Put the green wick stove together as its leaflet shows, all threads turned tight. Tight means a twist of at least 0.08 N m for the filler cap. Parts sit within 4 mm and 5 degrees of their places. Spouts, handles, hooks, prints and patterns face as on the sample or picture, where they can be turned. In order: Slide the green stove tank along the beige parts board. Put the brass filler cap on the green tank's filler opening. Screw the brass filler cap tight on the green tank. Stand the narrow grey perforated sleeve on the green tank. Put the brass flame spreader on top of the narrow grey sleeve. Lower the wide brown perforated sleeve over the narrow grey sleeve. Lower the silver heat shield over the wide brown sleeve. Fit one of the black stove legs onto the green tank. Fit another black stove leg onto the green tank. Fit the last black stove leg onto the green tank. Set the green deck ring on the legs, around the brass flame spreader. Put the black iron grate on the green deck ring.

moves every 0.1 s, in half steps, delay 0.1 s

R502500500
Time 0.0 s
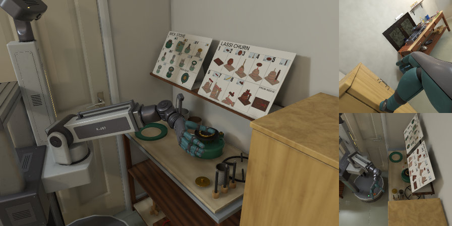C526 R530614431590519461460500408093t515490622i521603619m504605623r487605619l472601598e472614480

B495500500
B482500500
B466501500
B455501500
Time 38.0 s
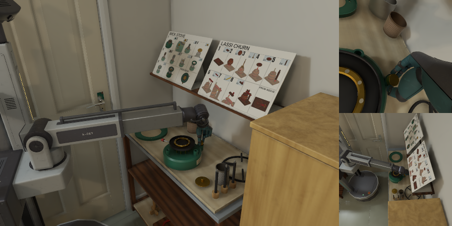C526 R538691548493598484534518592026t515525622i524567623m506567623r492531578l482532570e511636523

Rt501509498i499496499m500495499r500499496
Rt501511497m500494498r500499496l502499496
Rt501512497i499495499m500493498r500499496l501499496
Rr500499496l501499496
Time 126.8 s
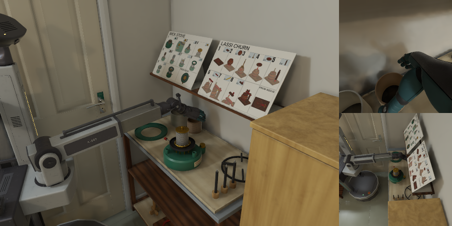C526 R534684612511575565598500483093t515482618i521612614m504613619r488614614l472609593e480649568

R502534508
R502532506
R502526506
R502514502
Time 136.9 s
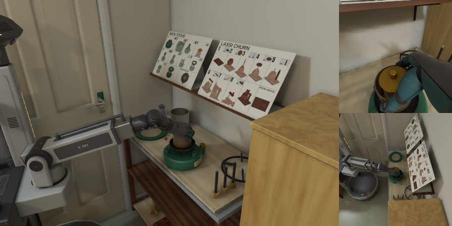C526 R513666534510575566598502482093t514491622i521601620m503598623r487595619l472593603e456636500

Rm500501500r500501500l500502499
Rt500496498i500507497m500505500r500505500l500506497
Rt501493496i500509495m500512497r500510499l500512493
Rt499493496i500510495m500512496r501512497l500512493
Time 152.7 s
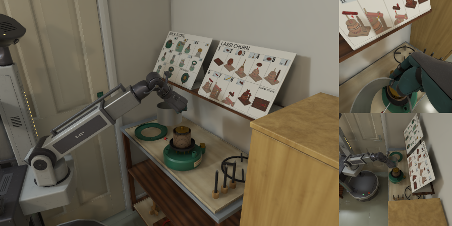C526 R512631533503576565587529461000t515540622i523551620m507553622r492528564l482531556e461600506

R565496455506528512500
R550510465504522508500
R530520480502512504500
R514524492500506502500
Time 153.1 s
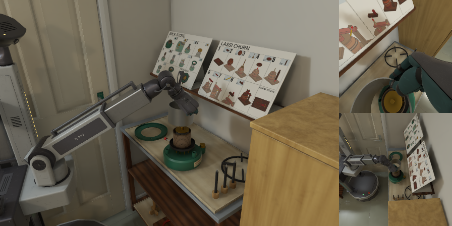C526 R525631524509574566577537447000t515540622i523551620m507553622r492528564l482531556e474596501

R506518496
hold
hold
hold
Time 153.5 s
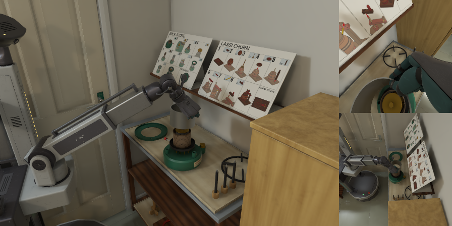C526 R526635523510575566576537446000t515540622i523551620m507553622r492528564l482531556e475599501

hold
hold
R500498502
Rt508531481i499494498
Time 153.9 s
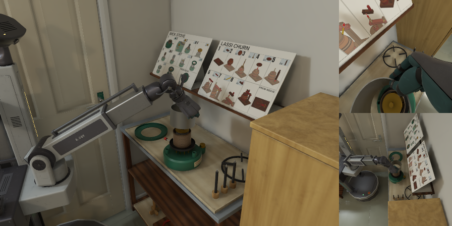C526 R526634524510575566576537446000t515540622i523551620m507553622r492528564l482531556e475599501

hold
hold
R498504496504500498500
R496506492506500494500
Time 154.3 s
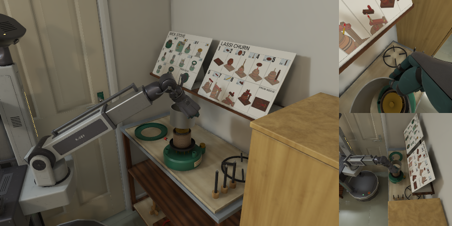C526 R526634524510575566576537446000t515540622i524551620m507553622r492528564l482531556e475599501

R494506490506500492500
R494506492506500492500
hold
R500502498
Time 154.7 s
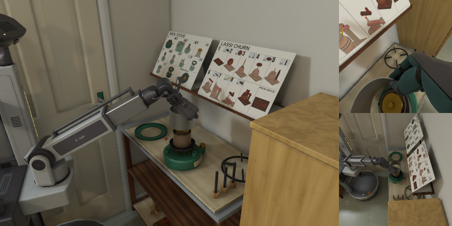C526 R524636522515571569578535448000t515540621i524551620m507553622r492528564l482531556e471603498

hold
hold
R500512498498500498500
R500526498496500496500
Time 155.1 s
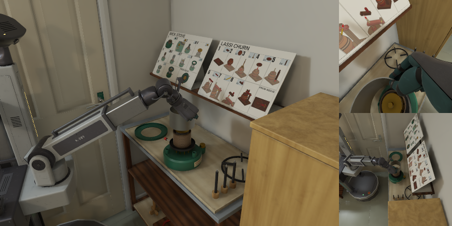C526 R524636522515571569578534448000t515540621i524551620m507553622r492528564l482531556e471603498

R500540500496500496500
R500548500498500496500
R500552500
R500554500498500498500
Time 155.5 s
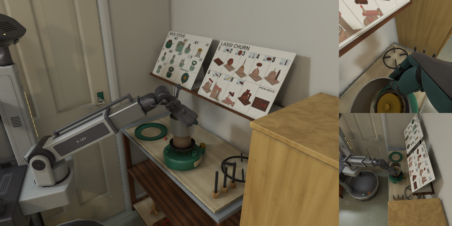C526 R524645522517572567579530447000t515540621i524551620m507553622r492528564l482531556e468611499

R502554500t508531481i498495498m498484491
R502552498498502498500
R500542498498502498500
R500530500i499493497m500486492
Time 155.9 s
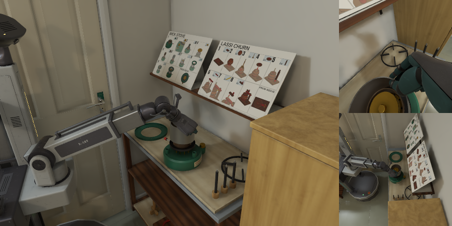C526 R524657522519573566579528446000t516540621i523552620m505553622r492528564l482531556e467621499

R500520500
R500514500t507531481i498492497m500487493
R498510502
R496506504
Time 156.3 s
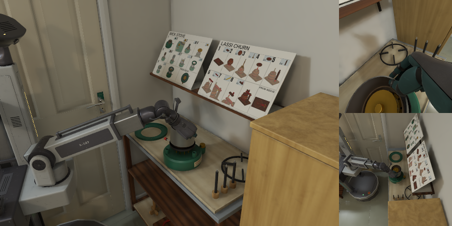C526 R524661522519573565580527446000t517541621i524553621m507553622r492528564l482531556e466626500

R498506504m496484490
R502506500502500502500
R504506498504500504500
R504504496t504530482m497486492
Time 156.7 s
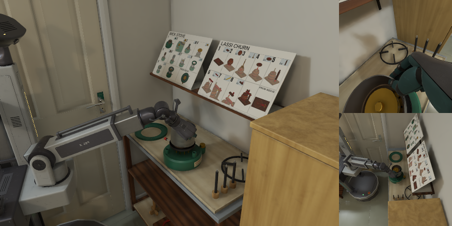C526 R523662523519573566579528446000t518541621i523554621m507552621r492528564l482531556e466627500

R504504496502500504500
R504506496502500504500
R504506496504500504500
R504506498
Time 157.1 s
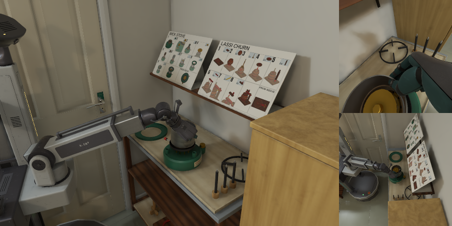C526 R524663522517572567579531447000t518541621i523553621m508552621r492528564l482531556e467627499

hold
hold
Rt503530482m497485491
hold
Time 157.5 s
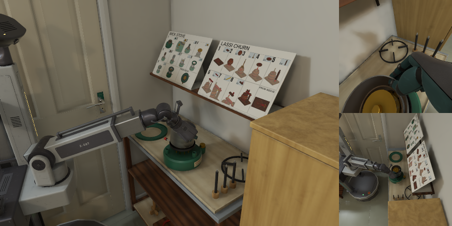C526 R524664522517572568578532447000t518541621i523553621m508552622r492528564l482531556e468628498

R502498500
R502488498m499486492
R502478498
R500476500
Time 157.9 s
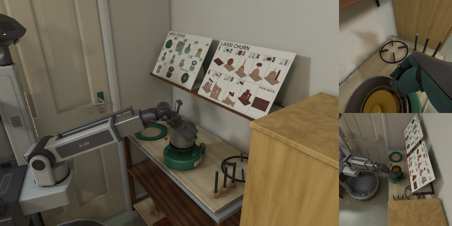C526 R524662522517572568578532447000t517541621i523554621m505553622r492528564l482531556e468627498

R500478500t503530482m500488493
R502486500
hold
Rm497483490
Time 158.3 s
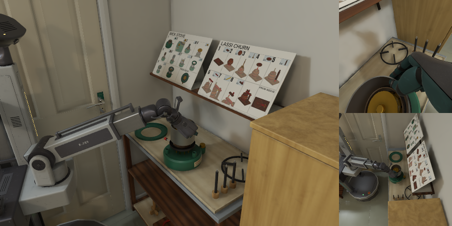C526 R524659522517572568578532447000t517541621i523553621m509554622r492528564l482531556e468623498

hold
hold
R500500498496500502500i499492497m499486492
R498500498492500502500
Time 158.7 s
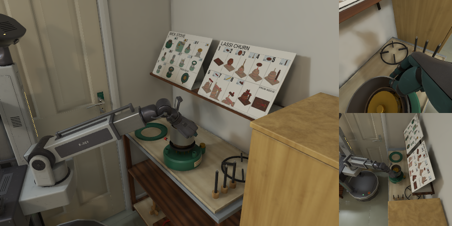C526 R524659522517572567578532447000t516541621i523553621m505553622r492528564l482531556e468623498

R498500500492498500500
R498500500492500500500i498494498m497483491
hold
hold
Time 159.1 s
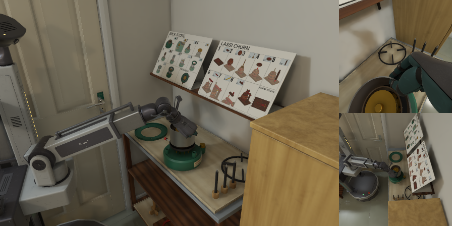C526 R523659521516576563578528445000t516541621i524553621m507554622r492528564l482531556e468623500

Ri499492497m499486492
hold
R500500500
R498500500500498496500
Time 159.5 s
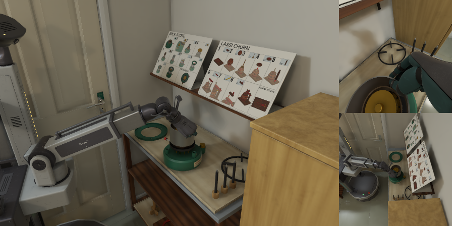C526 R523659522516576563578528445000t516541621i524553621m506554622r492528564l482531556e468623501

R496500498502500492500i498494497m498485491
R496500498502500490500
R498500498500500490500
hold
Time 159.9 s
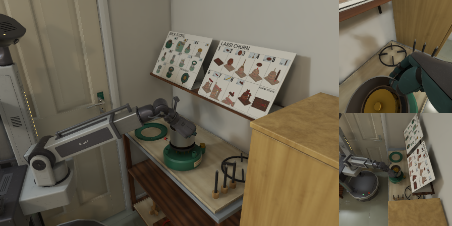C526 R523659521521575563580524445000t516541621i524554620m507554622r492528564l482531556e465624500

hold
R500500498502500500500
hold
hold
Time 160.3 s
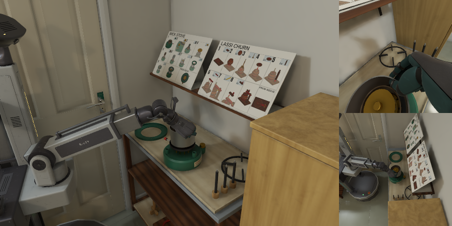C526 R523659521522574563581522445000t516541621i524554620m507554622r492528564l482531556e463625500

R504498502496500504500
R504498504492500504500
R504502504494500504500
R502508500496500504500
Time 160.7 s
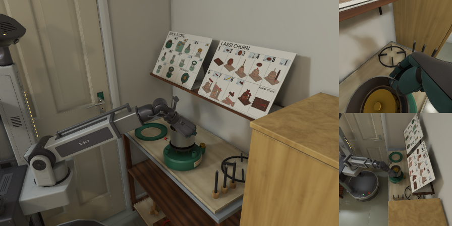C526 R523659522521577560580522444000t516541621i524554620m507554622r492528564l482531556e464624501

R500510500498500502500
R500510502
R498508504
R496504504
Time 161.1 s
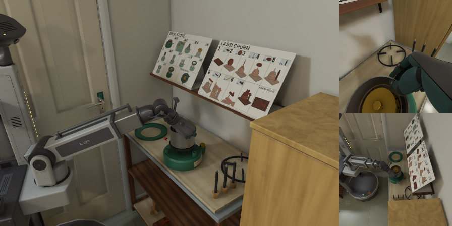C526 R523661522520578559580522444000t516541621i524554620m507554622r492528564l482531556e465625502

R498504502502500502500
R502504498
R504506496504500504500
R504506496
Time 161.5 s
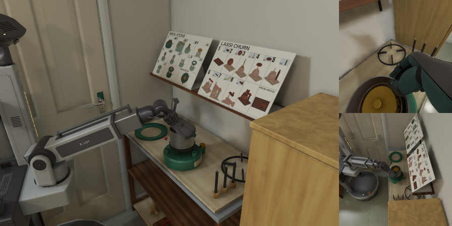C526 R522662522520578560580522444000t516541621i524554620m507554622r492528564l482531556e464626502

R504506496504500504500
R504504496
R504504496502500502500
R504504498502500502500
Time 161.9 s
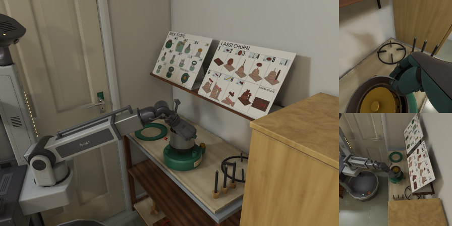C526 R523664522518577561579525445000t516541621i524554620m507554622r492528564l482531556e466627501

hold
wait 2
R502500498t501516492i499497499m498492496
R504502498t500501500i500501500m500499500r500500501
R504502498t500499500m500501500r500500501
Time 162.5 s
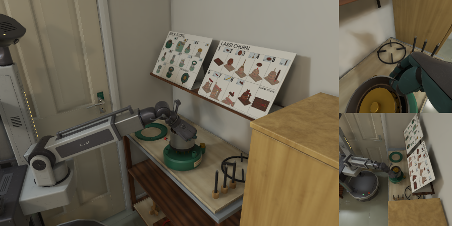C526 R523664521518577562579526445000t516541621i524554620m507554622r492528564l482531556e466627501

R504500498r500500499
Rt500500499i500501500m500501500r500500499
Ri500502500m500502500
Rt500500499
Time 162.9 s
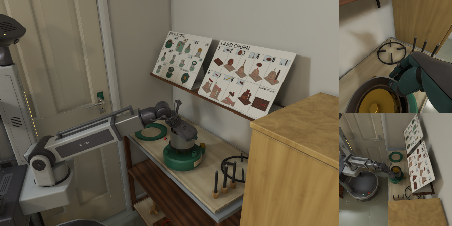C526 R524664521518576562579526445002t516538622i524555620m507555622r492528564l483531556e467627500

Ri501500500
R502498498i500499500
R502486498i500498500
R502470500t501501499i499497500
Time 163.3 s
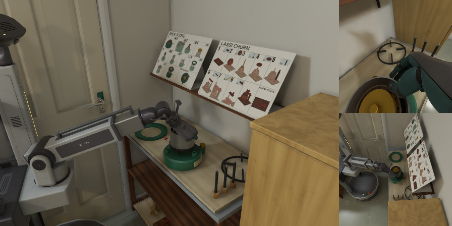C526 R524664521518576562579526445005t516537621i525556620m507557622r492528564l483531556e467627500

R502458500
R502452500t501500500m500502500r500500502l500500502
R500460500t499497501i500503501m500503500r500500503l500499505
R502470500i500505502m500503501r499502509l500500506
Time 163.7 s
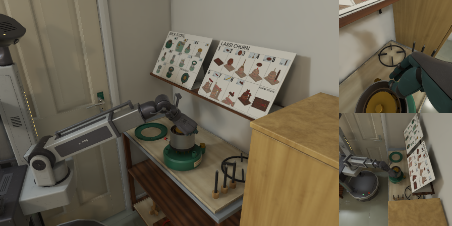C526 R524655521518577562579526445003t517537621i524553620m507558622r492528565l482531557e467620500

R502486500t499497501i500506502r499501507l500501509
R502496500i500504501m499502501l500501507
Ri500503500r500501503l500501505
Rr500501503l500502504
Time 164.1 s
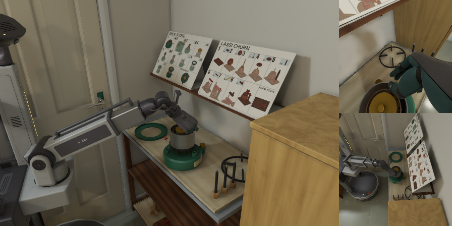C526 R524652521518577562579526445011t516534622i524560622m506561623r491530575l482531567e468617500

Rl500501502
Rt499495501i500507501m500497498
Rt499482503i499521501m499490493l501500501
Rt500471503i497533499m499480479r500500501
Rt500464500i493533496m500481471r500501501l500500502
Rt501474498i494523495m501486473r500501501
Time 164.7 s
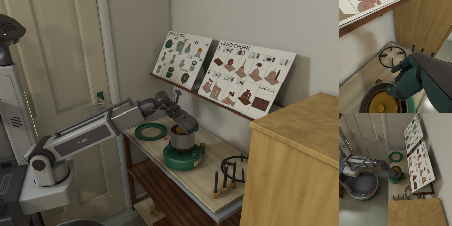C526 R524652521518576562579526445032t515518625i523580624m505550615r491530577l482532569e468617500

Rt500483497i495511496m501494483
Rt500493498
hold
R502500498t500501499i500499500
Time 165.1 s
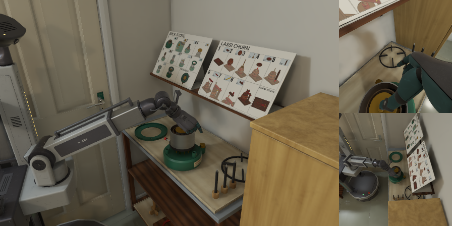C526 R524652521518576562579526445063t515491622i516603619m506536587r491531578l482532570e468617500

R504504484498502500500t500505500i500496502
R506508468496504500500t500508500i500493502
R509512450494506498500t500510500i499491503
R511514434492506498500t499511500
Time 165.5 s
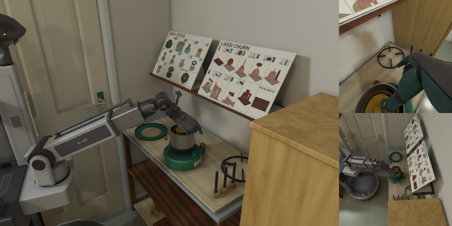C526 R524653518518577561578526444057t515495622i516599620m506536587r491531578l482532570e468617498

R511518420490508498500t500511500i500495501
R513522410488510498500t500511500i500494501
R515524406486510498500t500509500i500492501
R517522404486510498500t500506500i500493501
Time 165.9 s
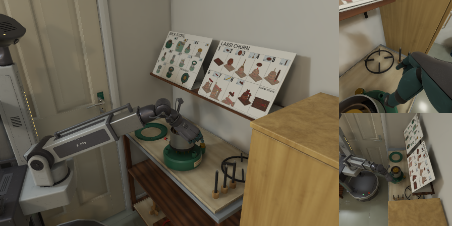C526 R527657501523581554576520438040t515508622i515591622m506536587r491531578l482532570e468620489

R517522406486510498500t500505500i500492501
R517524406486510498500t500504500i500491501
R517526406484510498500t500504500i500489500
R519526408484512498500t500505500i500491500
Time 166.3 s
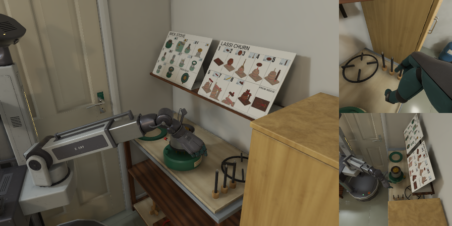C526 R530662480528585544571513431027t515516622i515581623m506536587r491531578l482532570e470624477

R521526416484510498500t500506500
R523524428486510498500t500506500i499495500
R527526448488508498500t500506500
R530528470490506498500t501503499i501491499m500500499r500500499l501500500
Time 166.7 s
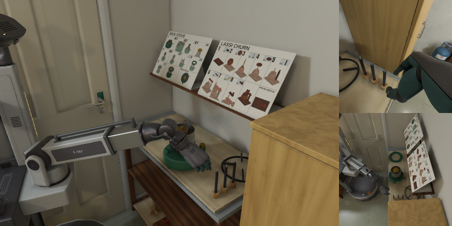C526 R534667461532589533566504425017t515522622i515571623m506536587r491531578l482532570e474629467

R528522492492504498500t500500499i500499500m500501500r500500499l501501501
R522516506t500501500i500499500m500500501
R512508508i500503500m500500501r499500500
Ri500502500r500499500
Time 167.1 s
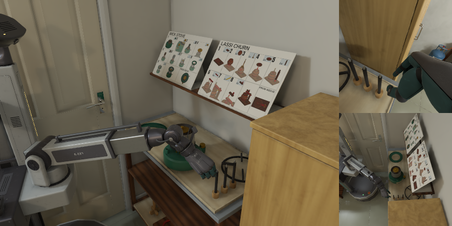C526 R540672458534590527564499423012t515525622i515567623m506537587r491532578l482532570e478633467

hold
Rr500500499
R504502502r500500499
R512508508
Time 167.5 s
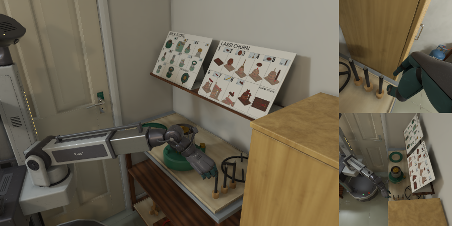C526 R540672458534590527564499423012t515526622i515569623m506536587r491531578l482532570e479634467

R518514516
R522516518
R522516518
R520514516
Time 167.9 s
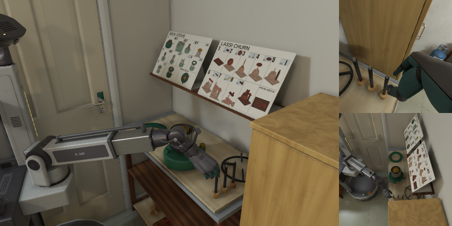C526 R544675461534590527564499423012t515526622i515569623m506536587r491531578l482532570e482636470

R518510514
R510506508
hold
hold
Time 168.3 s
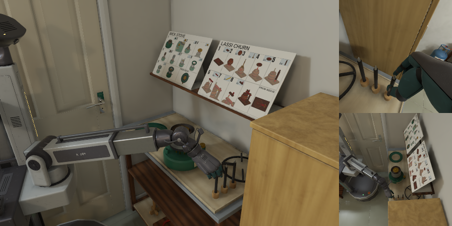C526 R547677464534590527564499423012t515526622i515569623m506536587r491531578l482532570e485637472

R502500500
Rt500502500
Rt500505500i500497500
hold
Rt500505500i500496500
Rt499504500i500496500
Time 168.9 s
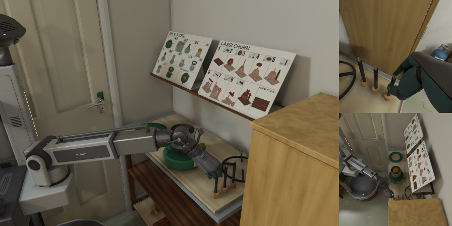C526 R547677464534590527564499423007t515530622i515567623m506536587r491531578l482532570e485638472

Rt500504500i501495499
Rt500504500i501495499
Rt500504500i500498500
Rt500504500i500503501
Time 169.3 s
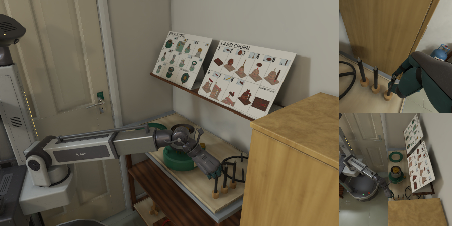C526 R547677464534590527564499423000t515535622i516561622m506536587r491531578l482532570e485638472

Rt500499500i500502501
Rt500499500i500498500
Ri500495499
hold
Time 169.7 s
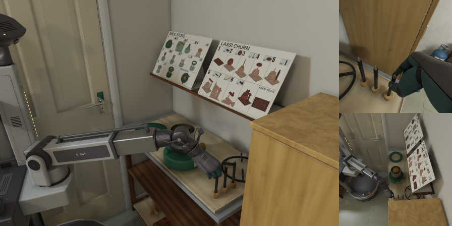C526 R547677464534590527564499423000t515536622i516563622m506536587r491531578l482532570e485638472

Ri501496499
Rt501508497i501496499m500500499l500500499
Rt502515494i502490497m500498496r500499496l501499497
Rt502520492i502484495l502499496
